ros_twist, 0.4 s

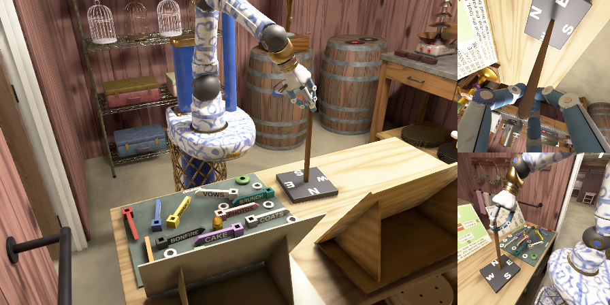R 449 223 312, 13 48 -87, -96 27 0, 5, tips 0 -20 146, 5 4 145, -4 3 145. Base. Camera 1335 -411 731, -82 32 -48, 38 92 -4

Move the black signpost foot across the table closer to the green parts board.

twist: {linear: {x: 0.000, y: 0.000, z: 0.002}, angular: {x: 0.01, y: -0.02, z: 0.00}}
gripper: {position: 0.032}
thumb: {thumb_x: 0.000, thumb_y: 0.000, thumb_z: 0.000}
index: {index_x: 0.006, index_y: 0.000, index_z: -0.002}
middle: {middle_x: -0.006, middle_y: 0.000, middle_z: 0.001}
cmd_vel: {linear: {x: 0.000, y: 0.000}, angular: {z: 0.000}}
